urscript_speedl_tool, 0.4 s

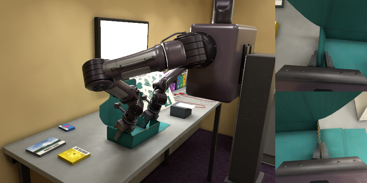R 52 536 1255, -37 89 27, 59 0 81, 2. L -80 518 1065, -40 86 31, 61 -1 80, 21. Base. Camera 1474, 1 25 97, 100 -3 0

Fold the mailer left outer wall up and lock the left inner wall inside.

speedl(in_tool([0.000, -0.001, 0.000, 0.00, 0.00, 0.00]), a=5) # right
rq_move(255) # right
speedl(in_tool([-0.001, 0.000, -0.001, 0.00, 0.00, 0.01]), a=5) # left
rq_move(231) # left
set_base([0.000, 0.000, 0.000])
